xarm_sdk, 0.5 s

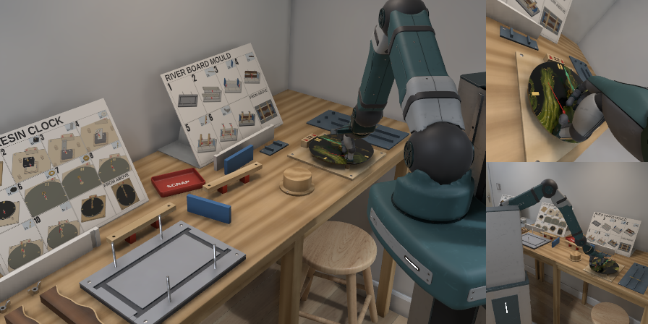R -83 -596 879, -2 -6 -100, -25 -96 6, 12, tips 17 26 105, 18 63 107, 6 43 73. Base. Camera 656 754 1682, -26 -84 -48, -96 29 0
arm.set_servo_cartesian([-82.7, -596.1, 878.7, 176.4, 0.1, -14.8])
arm.set_gripper_position(109)
arm.move_thumb(17.3, 25.7, 105.4)
arm.move_index(18.1, 63.2, 107.3)
arm.move_middle(6.4, 42.8, 72.6)
base.move(0.0, 0.0, 0.0)

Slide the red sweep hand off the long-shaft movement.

arm.set_servo_cartesian([-82.6, -596.8, 889.0, 176.5, -0.1, -14.7])
arm.set_gripper_position(187)
arm.move_thumb(17.1, 20.7, 107.4)
arm.move_index(16.6, 70.5, 108.0)
arm.move_middle(6.4, 43.8, 74.6)
base.move(0.1, 0.0, 0.0)
